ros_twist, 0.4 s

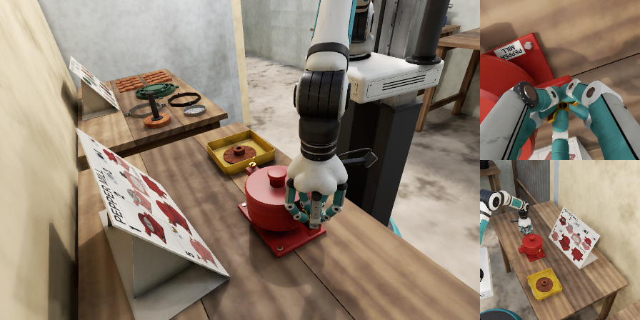R 451 468 112, 0 0 -100, 91 42 0, 14, tips 0 -8 145, 10 -3 146, 11 15 146, -11 16 146, -11 -3 146. Camera 675 816 517, -20 -82 -54, -95 30 -10

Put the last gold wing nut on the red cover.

twist: {linear: {x: 0.000, y: 0.007, z: -0.001}, angular: {x: -0.01, y: 0.00, z: -1.30}}
gripper: {position: 0.001}
thumb: {thumb_x: 0.000, thumb_y: 0.000, thumb_z: 0.000}
index: {index_x: 0.004, index_y: 0.003, index_z: 0.000}
middle: {middle_x: 0.000, middle_y: 0.000, middle_z: -0.002}
ring: {ring_x: 0.000, ring_y: 0.000, ring_z: 0.000}
little: {little_x: 0.007, little_y: 0.006, little_z: -0.010}
